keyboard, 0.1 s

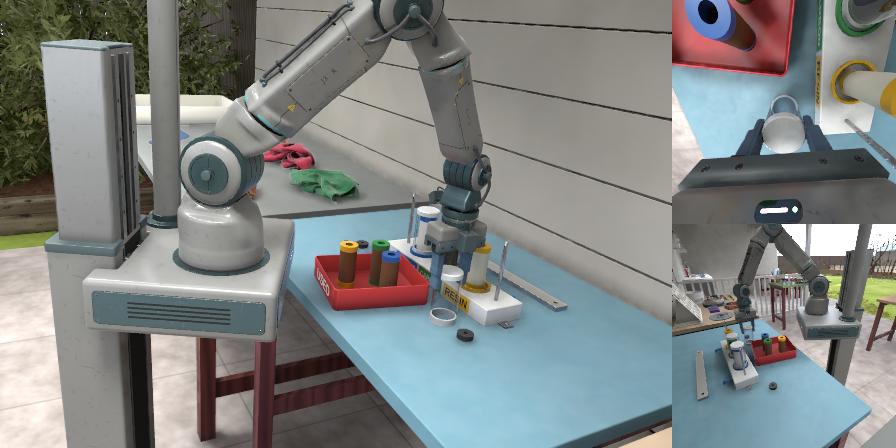R 257 468 1021, -1 100 0, 89 1 45, 53. Base. Camera 557, 3 34 94, 100 -7 0

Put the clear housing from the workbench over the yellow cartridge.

> r6 x6
